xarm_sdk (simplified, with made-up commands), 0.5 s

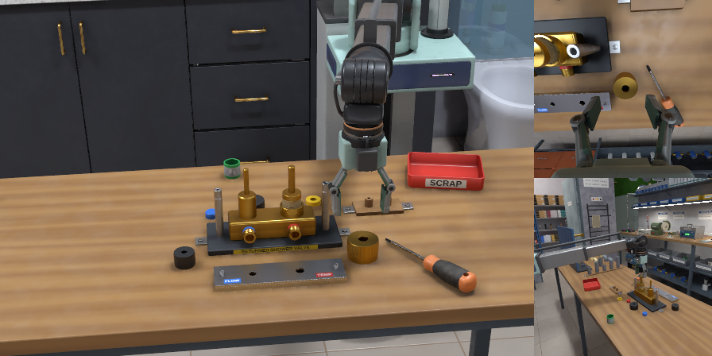R 908 -217 98, 0 0 -100, 0 100 0, 70. Base. Camera 2130 -461 798, -89 6 -46, 8 100 -2
arm.set_servo_cartesian([908.1, -217.0, 97.8, 179.9, -0.1, 180.0])
arm.set_gripper_position(624)
base.move(0.0, 0.0, 0.0)

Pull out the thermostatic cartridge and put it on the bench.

arm.set_servo_cartesian([856.8, -289.7, 183.5, 179.8, -0.1, 180.1])
arm.set_gripper_position(305)
base.move(0.0, 0.1, 0.0)
